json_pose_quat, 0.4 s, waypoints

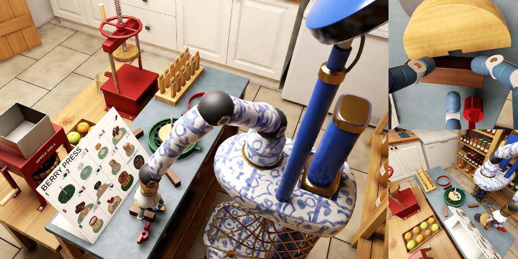R 384 346 49, 16 1 -99, -89 43 -14, 46, tips 0 -31 147, 26 15 147, -27 16 147. Base. Camera -25 831 1164, 28 -62 -74, -91 -42 1
{"arm": {"position": [0.384, 0.346, 0.049], "rotation": [0.070, -0.534, 0.842, -0.036], "gripper": 0.046, "thumb": [0.000, -0.031, 0.147], "index": [0.026, 0.015, 0.147], "middle": [-0.027, 0.016, 0.147]}, "base": [0.000, 0.000, 0.000]}

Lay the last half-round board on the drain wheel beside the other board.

{"arm": {"position": [0.384, 0.350, 0.037], "index": [0.027, 0.016, 0.147]}}
